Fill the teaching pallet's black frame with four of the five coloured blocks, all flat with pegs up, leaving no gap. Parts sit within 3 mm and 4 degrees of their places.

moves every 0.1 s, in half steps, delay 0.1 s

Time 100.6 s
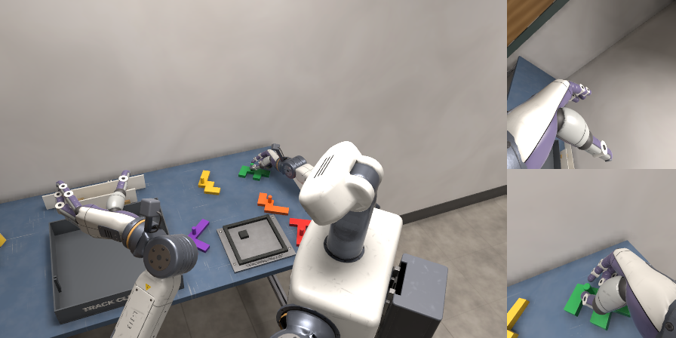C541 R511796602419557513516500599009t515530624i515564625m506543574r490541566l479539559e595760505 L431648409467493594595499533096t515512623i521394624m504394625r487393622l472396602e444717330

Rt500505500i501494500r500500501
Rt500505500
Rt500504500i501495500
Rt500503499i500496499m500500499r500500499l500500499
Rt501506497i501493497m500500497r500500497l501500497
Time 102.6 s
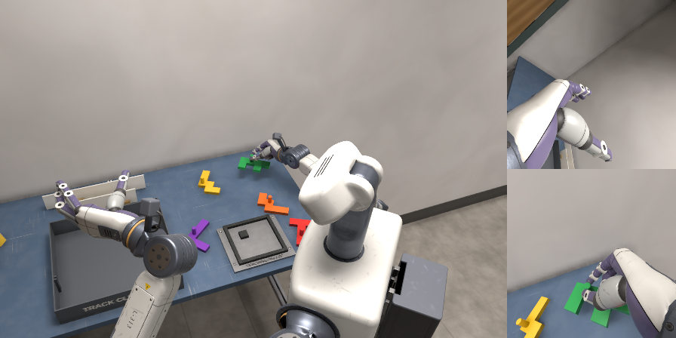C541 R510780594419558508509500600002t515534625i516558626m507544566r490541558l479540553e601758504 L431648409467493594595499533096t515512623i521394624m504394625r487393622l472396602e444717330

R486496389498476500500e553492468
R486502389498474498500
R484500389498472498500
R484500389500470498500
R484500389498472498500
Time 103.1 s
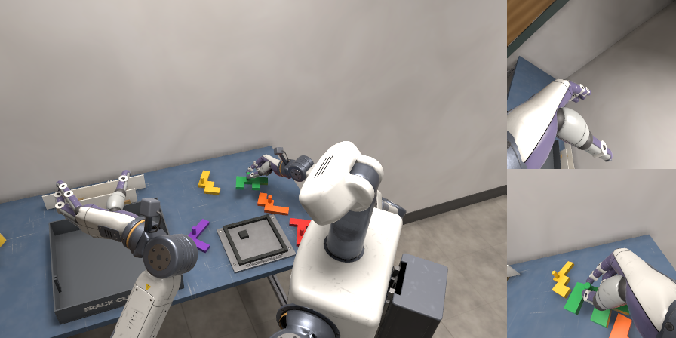C541 R506780566420559490489501599002t515534625i516558626m507544566r490541558l479540553e613757497 L431648409467493594595499533096t515512623i521394624m504394625r487393622l472396602e444717330

R486500389498472498500
R486500389498472498500
R484500389500474498500e530482486
R484502391500476498500e524488486
R485510393500476498500
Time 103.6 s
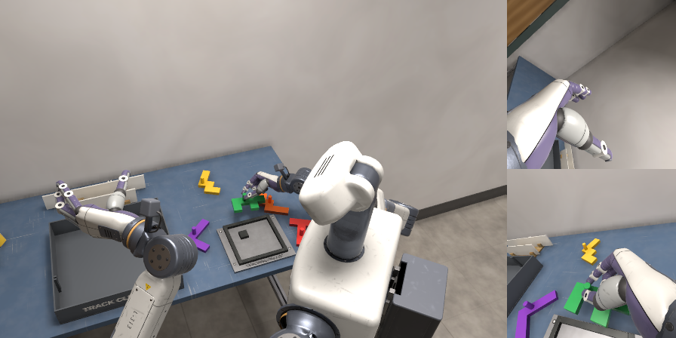C541 R503780539425561473467502595002t515534625i516558626m507544566r490541558l479540553e621754492 L431648409467493594595499533096t515512623i521394624m504394625r487393622l472396602e444717330

R487520403498480498500
R490532435498486500500
R496538468500492500500
R501534494500494500500
R500520500
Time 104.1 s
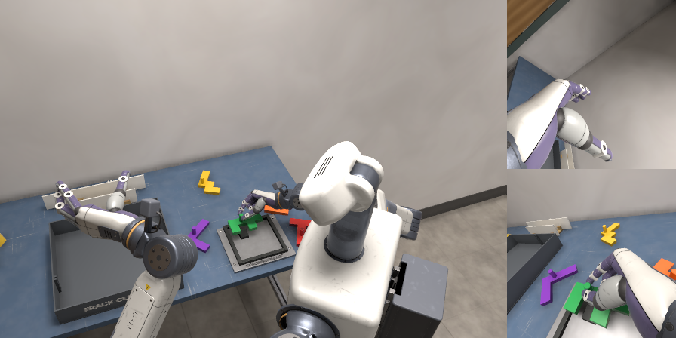C541 R501786522430561464456503590002t515534625i516558626m507544566r490541558l479540553e623755487 L431648409467493594595499533096t515512623i521394624m504394625r487393622l472396602e444717330

R500510502
hold
hold
hold
hold
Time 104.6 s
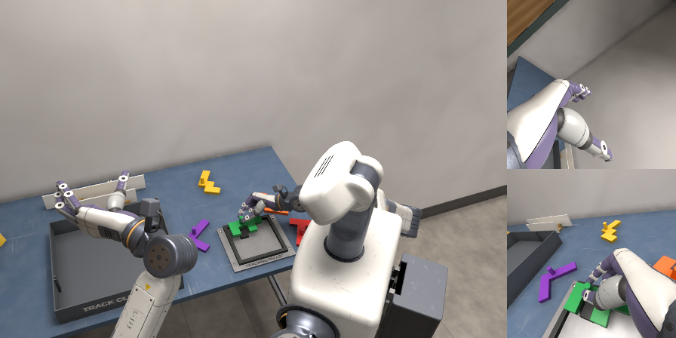C541 R501788522430561463455503589002t515534625i516558626m507544566r490541558l479540553e623754488 L431648409467493594595499533096t515512623i521394624m504394625r487393622l472396602e444717330

hold
R498502500
R498506498
R498510498
R500512500
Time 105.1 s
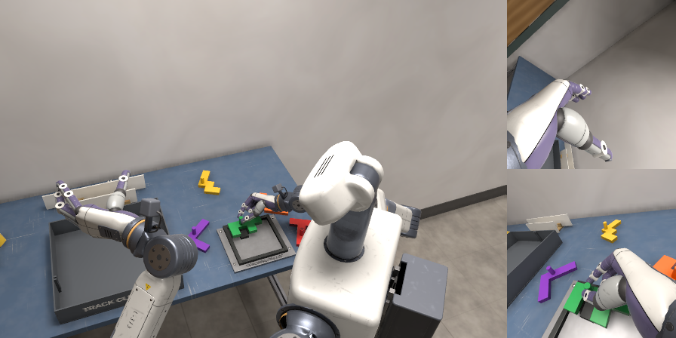C541 R501789522430561463455503589002t515534625i516558626m507544566r490541558l479540553e623754488 L431648409467493594595499533096t515512623i521394624m504394625r487393622l472396602e444717330

R500512502
R498512500
R498510500t503508498m500501499r499501499
R496510501
R498510502
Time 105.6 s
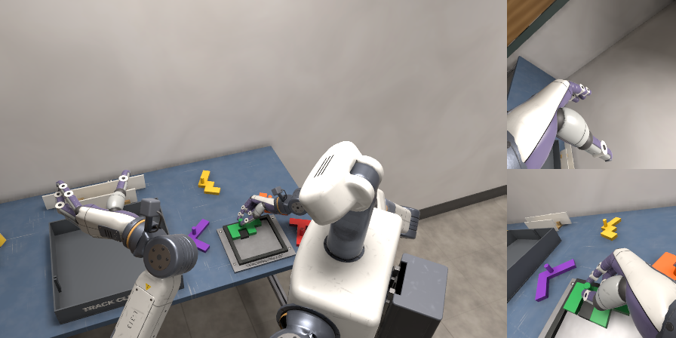C541 R501792522430561463455503589002t515534625i516558626m507544565r490542558l479540553e622755488 L431648409467493594595499533096t515512623i521394624m504394625r487393622l472396602e444717330

R498508500
R500506500
hold
hold
hold
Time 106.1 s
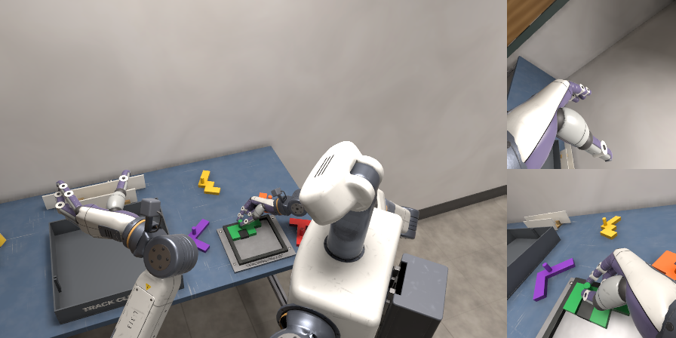C541 R500793522430561463455503589003t516534625i516558626m507545565r490542558l478540553e622755488 L431648409467493594595499533096t515512623i521394624m504394625r487393622l472396602e444717330

Rt501504499i501496499
Rt501500500i500500501
Rt500498500i500502500
Rt500496500i499504499
Rt500495500i499507499m500500502r500500502l500500502
Ri499505499r500500503l500500503
Rt500499500i500502500m500498505r500500504l500500503
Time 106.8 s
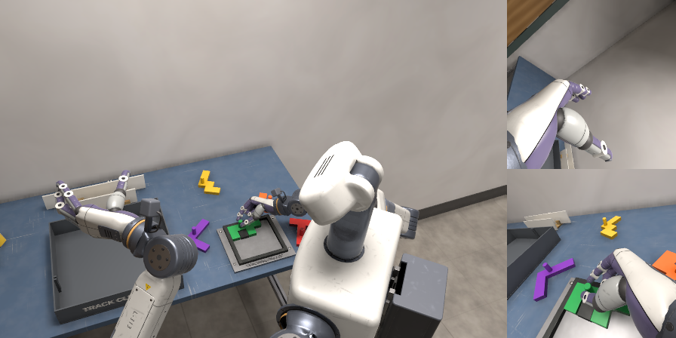C541 R500793522430561463455503589009t515530625i515563626m507545565r490542558l478540553e622755488 L431648409467493594595499533096t515512623i521394624m504394625r487393622l472396602e444717330

Rr500500503l500500503
R500486500m499500502
R498458498502504500500t500501500m499500502r500500502l500500502
R477442494504512497500m500500502r500500502
R445446486503526495500m500500502
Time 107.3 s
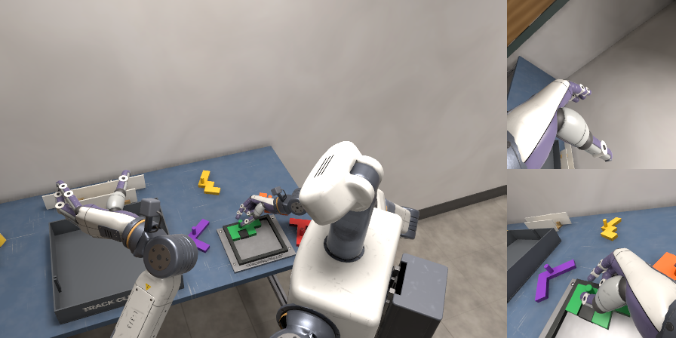C541 R500791522430561463456503590011t515529625i515565626m506543570r490542563l478540558e622756488 L431648409467493594595499533096t515512623i521394624m504394625r487393622l472396602e444717330

R415464481503538493500t500494500i500506500m500500502r500499501l501499501
R407482478503544493500m500500502
R407492480505544493500m500501502r500499501e346586412
R409498480505544493500e354558433
R409502478503542491500r500499501e368534467
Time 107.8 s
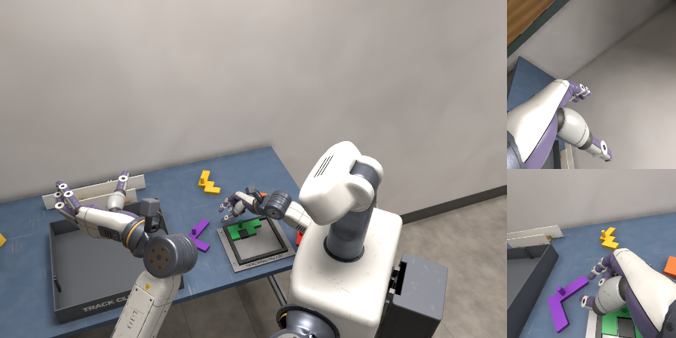C541 R482783519425565486483502599018t515524625i515571626m506543574r490541565l478539559e594779468 L431648409467493594594499533096t515512623i521394624m504394625r487393622l472396602e444717330

R402506477503542491500e373518494
R413514481503536493500e399504514
R439526489503524495500e441498523
R470530493502512498500e478496522
Re496498513
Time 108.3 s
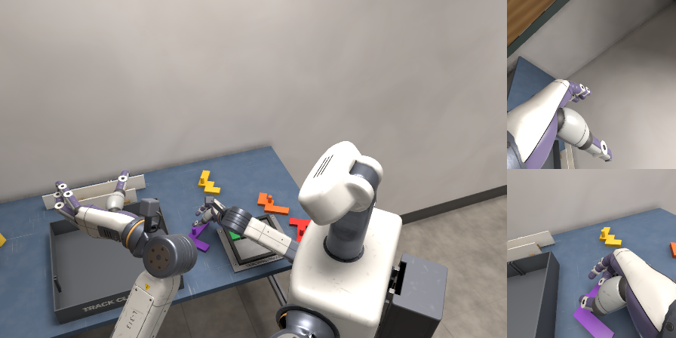C541 R462785515429569510514500599019t515523625i515571626m506544574r490540566l479539559e568783466 L430648409467493594594499533096t515512623i521394624m504394625r487393622l472396602e444717330

R500504500
hold
hold
R500520500t500505500i500495500e511496514
R500536500t500506499i500494499r500500499e517494527
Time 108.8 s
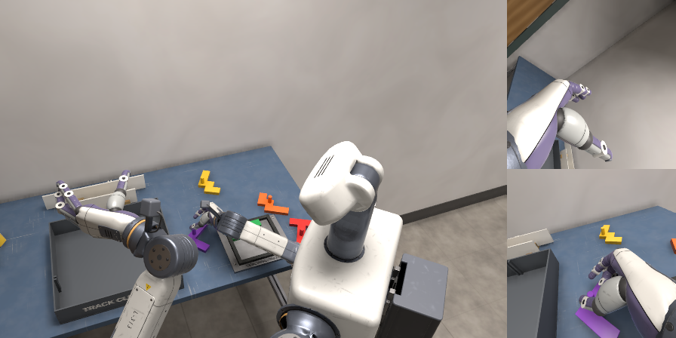C541 R461788515429569511515499599019t515523625i515571626m506544574r490540566l479539559e568783468 L431648409467493594595499533096t515512623i521394624m504394625r487393622l472396602e444717330

R502548502t500504500i500496500r500501500e518496521
R502542502t500505499i500496499e511498506
R500526500t499500500i499500500r500500501e506500497
Rt500499500e502500498
Ri500501500
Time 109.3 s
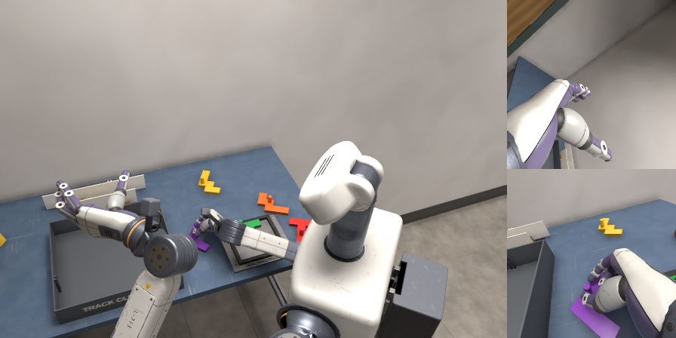C541 R461796515429570511515500599010t515530624i515565625m506544574r490541566l479539559e571783471 L431648409467493594595499533096t515512623i521394624m504394625r487393622l472396602e444717330

Rt500504500i500495500
Rt500505500i500495500
Rt500505500
R500500500t500504500i501495500
Rt500504500i501495500
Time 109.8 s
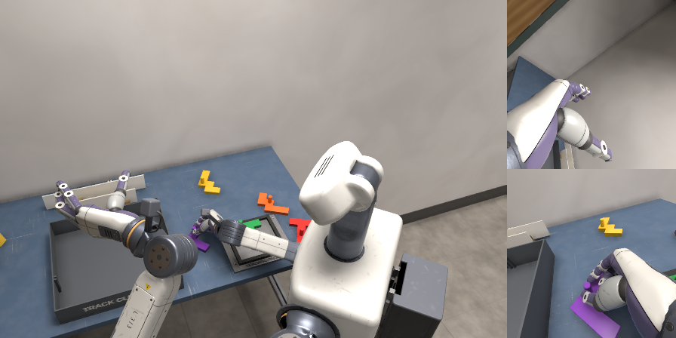C541 R461796515429569511515500599005t515532624i515561625m506544574r490540566l479539559e571783471 L431648409467493594595499533096t515512623i521394624m504394625r487393622l472396602e444717330

Rt500501500i500498500
Rt500505498i500496498m500500499r500500499
Rt501509497i501492497m500500497r500500497l500500497
R500498500t501510497l501500497
R500484500i502491497m500500497r500500497
R500468500m500500497r500500497l501501498
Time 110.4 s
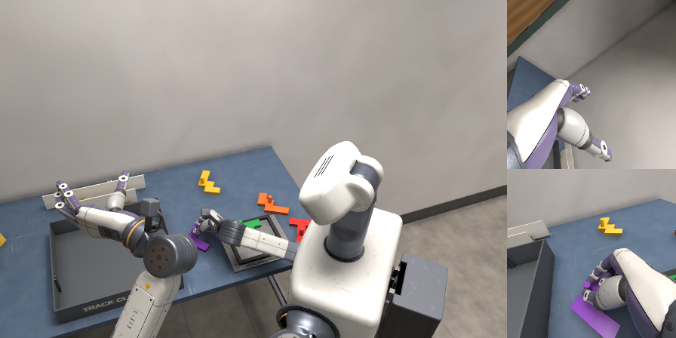C541 R461796515429570511515500599002t515535624i516559625m506544572r490540564l479539557e571783471 L431648409467493594595499533096t515512623i521394624m504394625r487393622l472396602e444717330

R500452500i501491497m500500497l501501498
R500448500m500500497r500500497l500500498e486496513
R500452500m500500497l500500498e486496513
R500464500m500500497r500501497l500500498e488496510
R500480500e493500505
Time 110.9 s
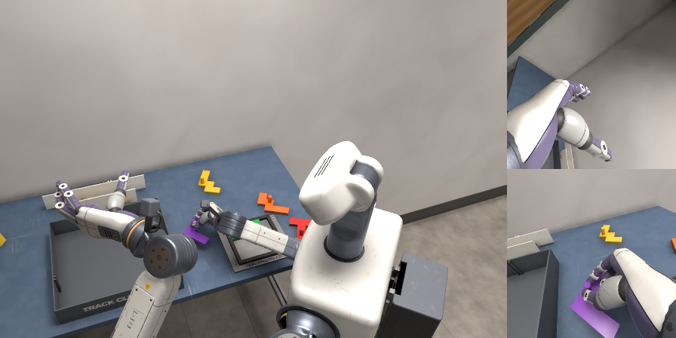C541 R461786515429569511515499599002t515535624i516559625m507544567r490540560l479540554e569782473 L431648409467493594595499533096t515512623i521394624m504394625r487393622l472396602e444717330

Rm500500497r500501498l500501498e496500503
hold
Rm500501498r500501498
hold
Re496502491
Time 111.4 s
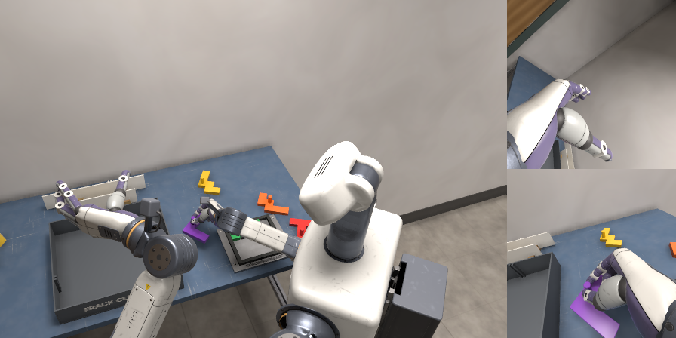C541 R461784515429569511515499599002t515535624i516559625m507545563r490542557l478541551e568782473 L431648409467493594595499533096t515512623i521394624m504394625r487393622l472396602e444717330

Rt502509497r499502499l500501500e491506473
Re486508458
R502498500e489508451
R512494498500490500500e505506469
R522492498500480500500e533500500
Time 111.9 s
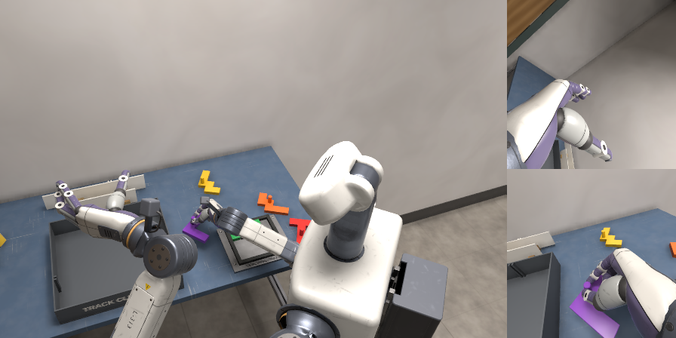C541 R461784515429570511515500599003t515535624i516559625m507545563r489543556l478542551e566783466 L431648409467493594595499533096t515512623i521394624m504394625r487393622l472396602e444717330

R536492498500468498500
R542494496498462500500
R546498496498458500500
R543498492500456498500
R541496493500456498500
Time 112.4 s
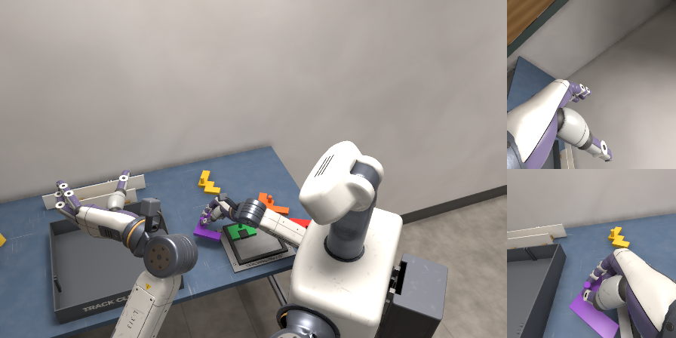C541 R470783513429570490487500599003t515535624i516559625m507545563r489543556l478542551e580781473 L431648409467493594595499533096t515512623i521394624m504394625r487393622l472396602e444717330

R540498495500456498500
R538500495498456500500e583432587
R538500497500456500500e575420590
R536500496500456498500e567412590
R534500496500456498500e554404586
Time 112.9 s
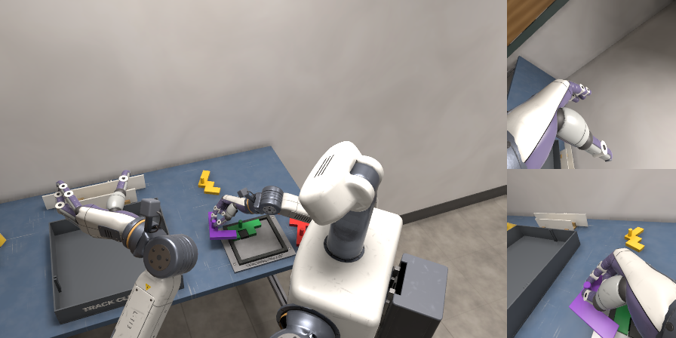C541 R479782511438571466452500588003t515535624i516559625m507545563r489543556l478542551e601768492 L431648409467493594595499533096t515512623i521394624m504394625r487393622l472396602e444717330

R534500496500456498500
R534500496500456500500
R534500496500456498500
R531498494498456498500e501368585
R530498497500458498500e494406556
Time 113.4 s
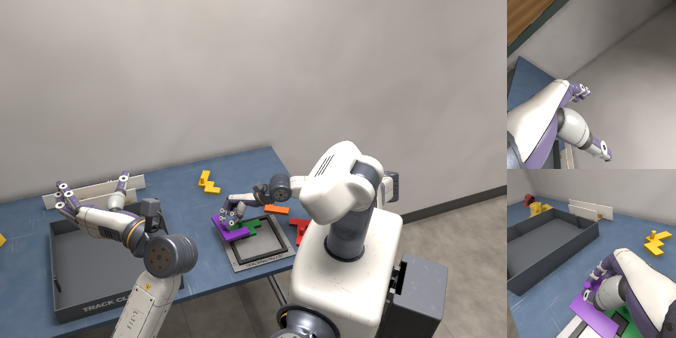C541 R488783509456572446424501565003t515535624i516559625m507545563r489543556l478542551e610741513 L431648409467493594595499533096t515512623i521394624m504394625r487393622l472396602e444717330

R530500495500458498500e496460523
R529498493500456500500
R531498490500454500500
R531498490500456500500
R531498492500456500500
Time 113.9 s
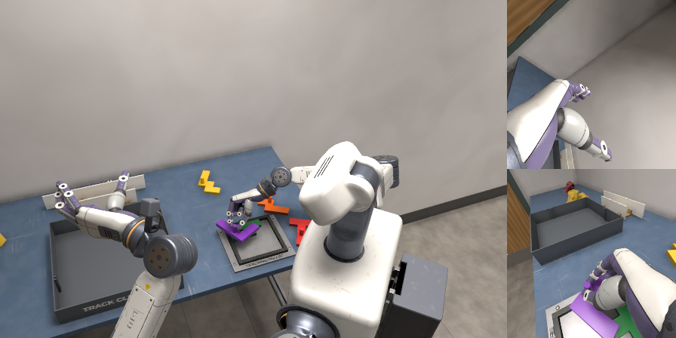C541 R496783507478572435406502534003t515535624i516559625m507545563r489543556l478542551e610732519 L431648409467493594595499533096t515512623i521394624m504394625r487393622l472396602e444717330

R531498492500456500500
R531498492500456500500
R531500490500456498500
R533500490502456498500
R533500490502456498500
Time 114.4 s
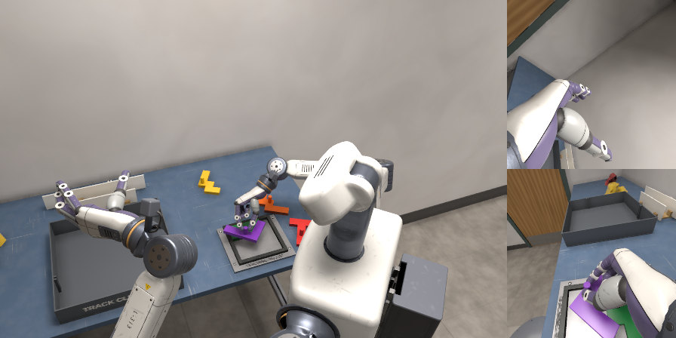C541 R505782505503572431400502498003t515535624i516559625m507545563r489543556l478542551e606735519 L431648409467493594595499533096t515512623i521394624m504394625r487393622l472396602e444717330

R535500490502456500500
R535500490500456500500
R537500489500456500500
R539502489502456500500
R538504487502458500500
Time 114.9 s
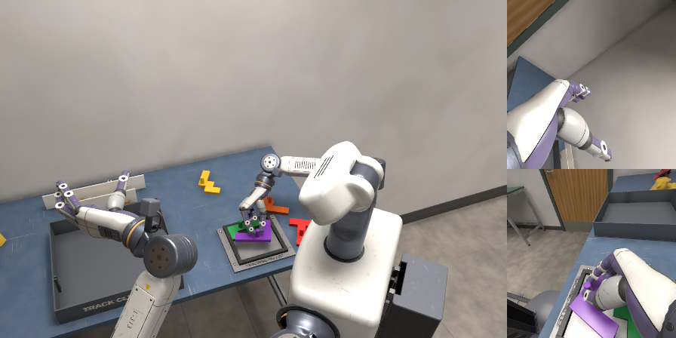C541 R514782502527573437407502463003t515535624i516559625m507545563r489543556l478542551e600736522 L431648409467493594595499533096t515512623i521394624m504394625r487393622l472396602e444717330

R538508487502460500500
R532512488500466498500
R523518492500474498500
R513524496500482500500
R506522497
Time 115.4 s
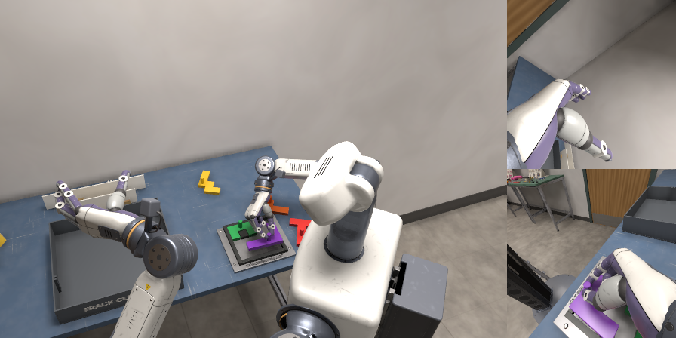C541 R522785500544574448421503438003t515535624i516559625m507545563r489543556l478542551e597737523 L431648409467493594595499533096t515512623i521394624m504394625r487393622l472396602e444717330

R502518500
hold
R500504500
hold
hold
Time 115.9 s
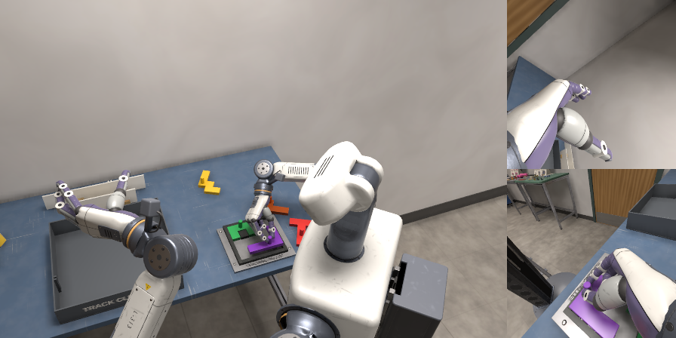C541 R523789500545574449423503436003t515535624i516559625m507545563r489543556l478542551e595740522 L431648409467493594595499533096t515512623i521394624m504394625r487393622l472396602e444717330

hold
hold
R498500500500498502500
R496502499501496504500
R496506499
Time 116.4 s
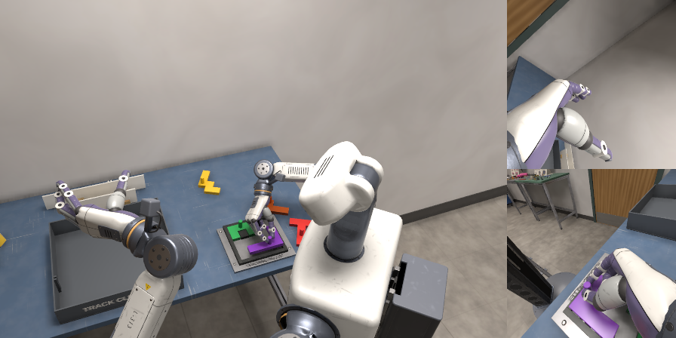C541 R523789500544574450423502436003t515535624i516559625m507545563r489543556l478542551e595740522 L431648409467493594595499533096t515512623i521394624m504394625r487393622l472396602e444717330

R498506500
R500508500
R502510500
R502512500
R502512500
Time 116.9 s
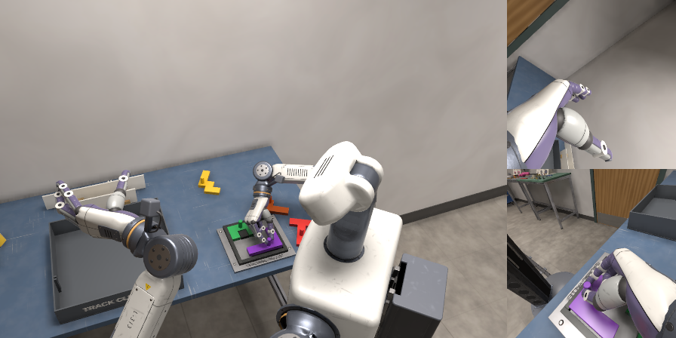C541 R523791500544575450424501435003t515535624i516559625m507545563r489543556l478542551e595741521 L431648409467493594595499533096t515512623i521394624m504394625r487393622l472396602e444717330

R504510497
R506510497
R506508497
R504508499
hold
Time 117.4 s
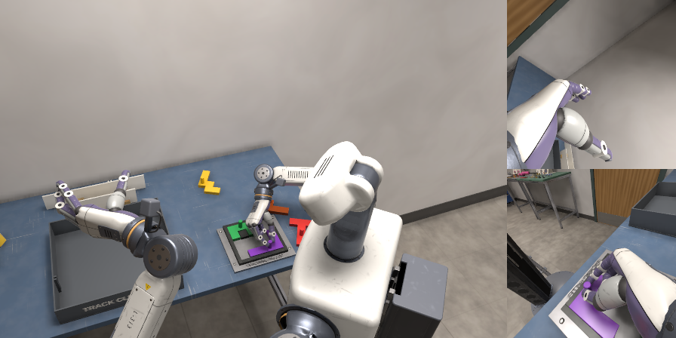C541 R524793499544575450424502435003t515535624i516559625m507545563r489543556l478542551e595742521 L431648409467493594595499533096t515512623i521394624m504394625r487393622l472396602e444717330

hold
R500500500
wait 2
R500500500t501505499i501495499
Rt500501500i500499500
Rt500498500i500502500
Rt500497500i499503500
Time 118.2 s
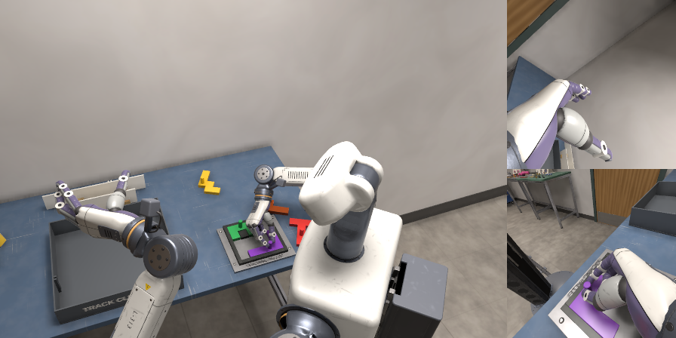C541 R524794499544575450424502435004t515534624i516560625m507545563r489543556l478542551e595742521 L431648409467493594595499533096t515512623i521394624m504394625r487393622l472396602e444717330

hold
Ri500502500
Rt500498500m500498503r500498504l501498503
Ri500501500m500499503r500499503l500499503
R500492500m500499507r500498506l500499504
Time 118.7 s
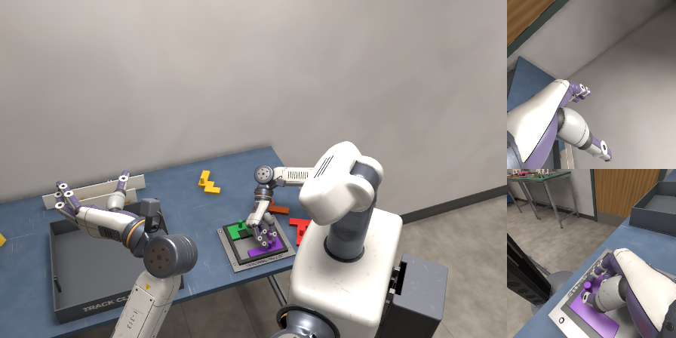C541 R524794499544575450424502435008t515531624i516563625m507544565r490542558l478541553e595742521 L431648409467493594595499533096t515512623i521394624m504394625r487393622l472396602e444717330

R500468500498504500500i500501500m500500505r500499504l500499502e510476510
R502452502498510500500r500500504l500500502
R511454506500524500500m499500502r500500502l501498503
R518468511500536500500t500493500i499507500m499500502r500500502
R525480514498542500500m500500502r500500502l501499503
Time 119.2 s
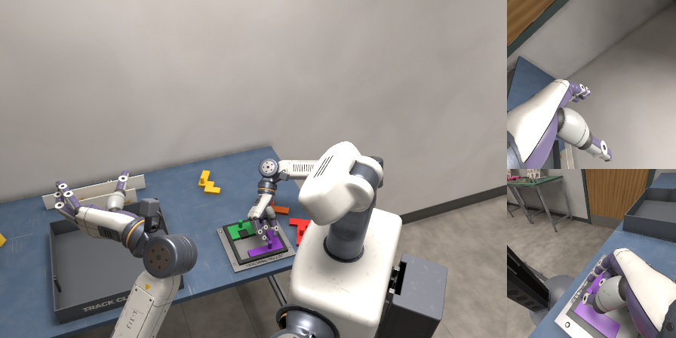C541 R524786500539575446418501443010t515530624i516565625m506543571r490541564l478539557e599736523 L431648409467493594595499533096t515512623i521394624m504394625r487393622l472396602e444717330

R525486514498544500500m500500502r500500502
R527492513498544498500m500500502
R527494513498544498500m500500502r500499501
R527496515498544498500
R527496513498544500500
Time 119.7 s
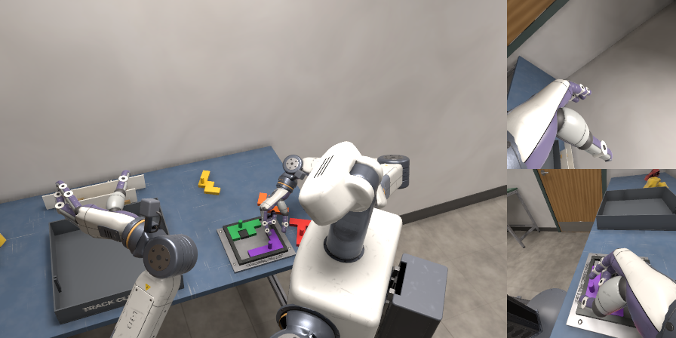C541 R530783503517574434403501476019t515523624i515571626m506543574r490540566l479539560e616729516 L431648409467493594595499533096t515512623i521394624m504394625r487393622l472396602e444717330

R527496513498542500500e559530424
R526498511498542500500e554538417
R524498512498542500500e545546411
R524500510498542500500e537554404
R524500512498544500500e526558398
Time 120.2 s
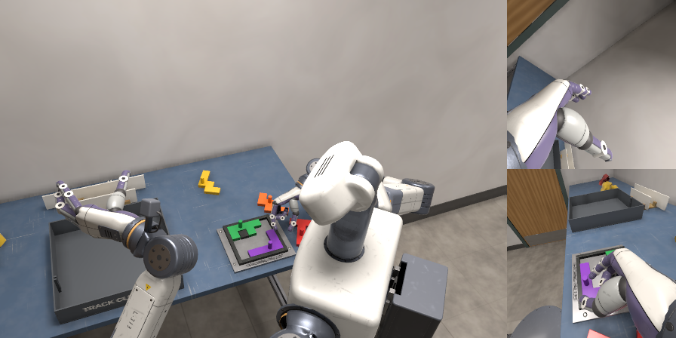C541 R535782506492573432401500512020t515523624i515571626m506543574r490540566l479539560e630737497 L431648409467493594595499533096t515512623i521394624m504394625r487393622l472396602e444717330

R524500510498544500500e525542404
R524500510500542500500e520534409
R524502510500542500500e512532408
R524502510498544500500e510530407
R524500508498544500500e499532405
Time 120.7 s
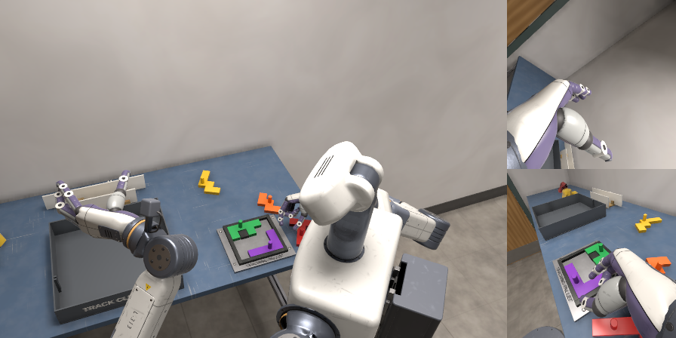C541 R540782509468572438412500547020t515523624i515571626m506543574r490540566l479539560e636747474 L431648409467493594595499533096t515512623i521394624m504394625r487393622l472396602e444717330

R524500508498542500500e495530407
R524500508500542502500
R524502510500542502500
R526502508500542500500
R524502510498544500500
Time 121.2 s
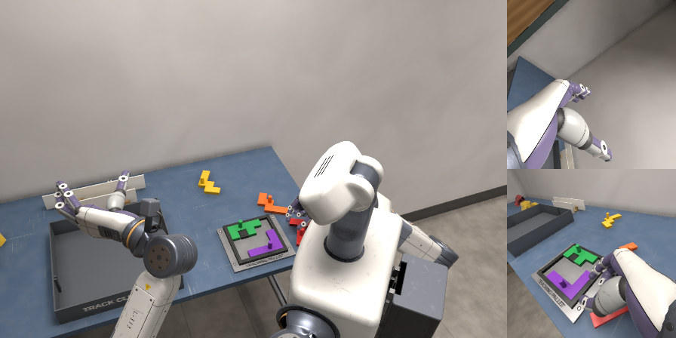C541 R545782512447571453434500575020t515523624i515571626m506543574r490540566l479539560e636752453 L431648409467493594595499533096t515512623i521394624m504394625r487393622l472396602e444717330

R526502508498544502500
R526504510500544502500
R526504510500542502500
R526508510500542502500
R524512510500538502500e488494445
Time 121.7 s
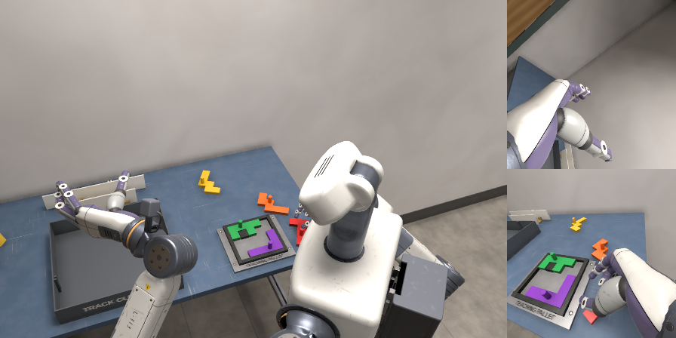C541 R551783515433570475465500594020t515523624i515571626m506543574r490540566l479539560e634752435 L431648409467493594595499533096t515512623i521394624m504394625r487393622l472396602e444717330

R518524507500526500500e498488468
R509526503500514500500e501492486
R502520502
hold
hold
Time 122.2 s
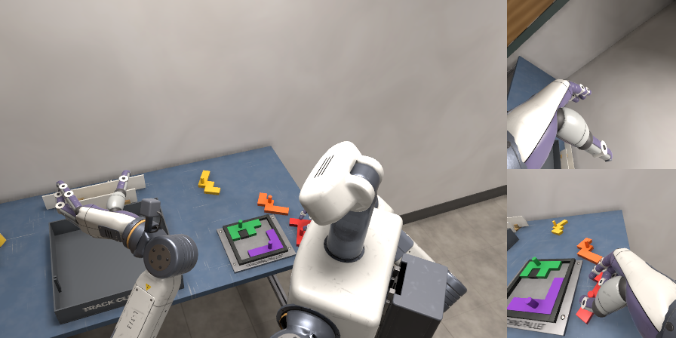C541 R554787516429569486481500598020t515523624i515571626m506543574r490540566l479539560e632752427 L431648409467493594595499533096t515512623i521394624m504394625r487393622l472396602e444717330

hold
R500518500t500501500i500498500
R500536500t501505499i501494499m500500499r500500498l500500499e505496505
R500546500t500504500i500495500m499500500r500500499l500501500e512490512
R502542500i500497500m499500500e512490512
R502526500t500505499i500495499m500500497r500501498l501501498e505498505
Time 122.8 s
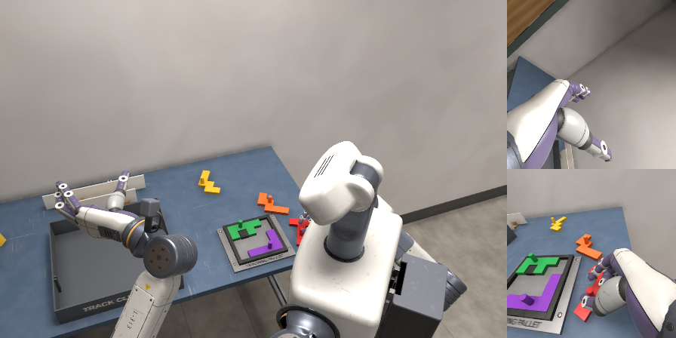C541 R554793516429569486481500598014t515526624i515567625m506543574r490540565l478539559e633751428 L431648409467493594595499533096t515512623i521394624m504394625r487393622l472396602e444717330

Rt500499500i500498500m500500501r500500501l501500500
Rt500503499i500495499m501500500r500500499l500500499
Rt500499500i500499500m500500502r500500501l500499501
Rt500505500i500496499m500501498r500500499l500500499
Rt500501501i500498501m500501501r500500501l500500501
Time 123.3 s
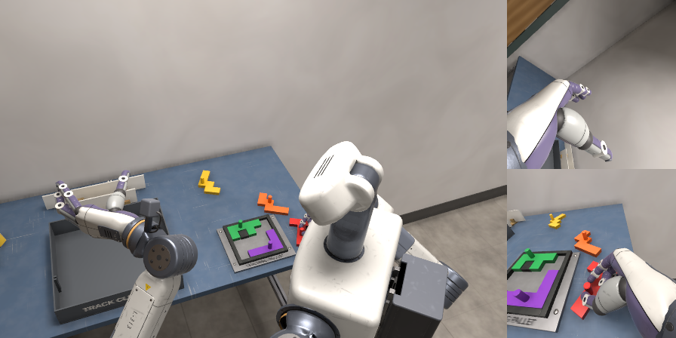C541 R554796516429569486481500598009t515529623i515563625m506543573r490540565l479539559e633751429 L431648409467493594595499533096t515512623i521394624m504394625r487393622l472396602e444717330

Rt500502501m500500501
Rt500503501i500497501
Rt500504500i501495500
Rt500505500i501494500
Rt500503499i501496499
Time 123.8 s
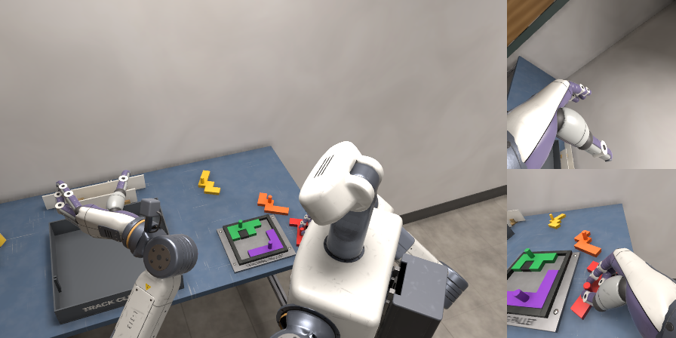C541 R554796516429569486481500598004t515533625i516559626m506543574r490540566l478539559e633751429 L431648409467493594595499533096t515512623i521394624m504394625r487393622l472396602e444717330

Rt500507498i501493497m500500498r500500498l501500499
Rt500508497i501492497m500500497r500500497l501500497
R498498500t501509498m500500497r500500497
R498484500i501492498m500500497r500500497l500500497
R500468500m500500497r500500497
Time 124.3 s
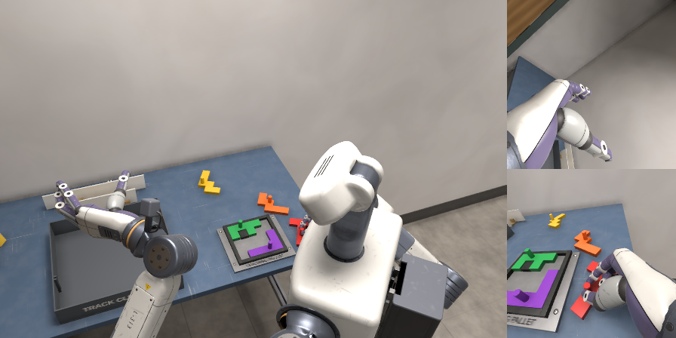C541 R554796516429569486481500598002t515533624i516558626m506544571r490540563l479539557e633751429 L431648409467493594595499533096t515512623i521394624m504394625r487393622l472396602e444717330

R500454500m500500497l500501498
R500448500t500507498m500500497r500501498l501501498
R500452500
R500462500m500500497r500501498l500501498
R500480500
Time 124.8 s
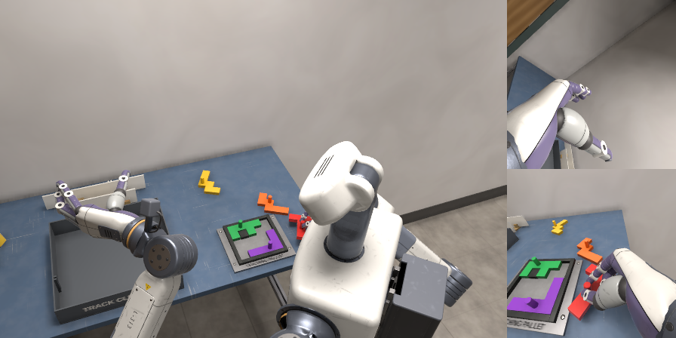C541 R554786516429570486481500598002t516534625i516559626m506544567r490541559l479541554e636748429 L431648409467493594595499533096t515512623i521394624m504394625r487393622l472396602e444717330

hold
R500498500
hold
hold
R500490500500492500500
